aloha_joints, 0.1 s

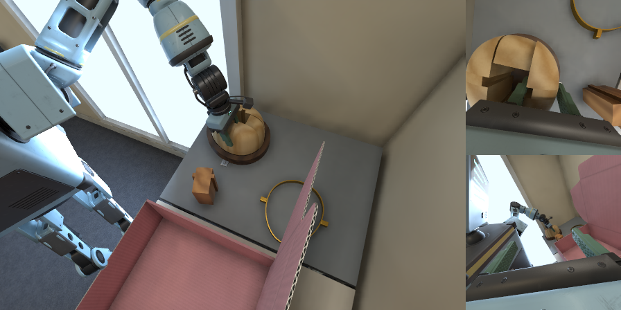R joints 74 33 -22 106 -50 75 -21, 395 -97 1323, -25 97 -7, 95 23 -21, 110. L joints 47 126 -79 122 -91 28 33, 197 614 950, 23 12 -97, 49 -87 1, 52. Torso joints 485. Base. Camera 583 386 1596, -44 25 -86, 58 81 -6
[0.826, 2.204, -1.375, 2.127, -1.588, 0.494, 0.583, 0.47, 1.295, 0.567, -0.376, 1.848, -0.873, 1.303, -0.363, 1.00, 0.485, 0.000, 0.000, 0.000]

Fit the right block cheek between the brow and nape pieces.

[0.823, 2.199, -1.386, 2.128, -1.619, 0.476, 0.607, 0.38, 1.294, 0.568, -0.375, 1.848, -0.872, 1.304, -0.364, 1.00, 0.485, 0.000, 0.000, 0.000]
